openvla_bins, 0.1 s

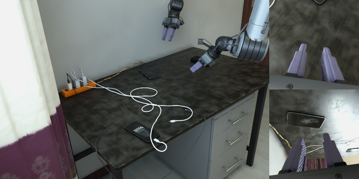R 194 -309 1554, -29 96 3, 76 25 -60, 35. L 320 -115 1373, -54 51 67, 54 -41 74, 30. Base. Camera 1380, -7 -89 -45

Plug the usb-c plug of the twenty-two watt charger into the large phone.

128 128 128 128 128 128 94 128 128 128 128 128 128 81 128 128 128
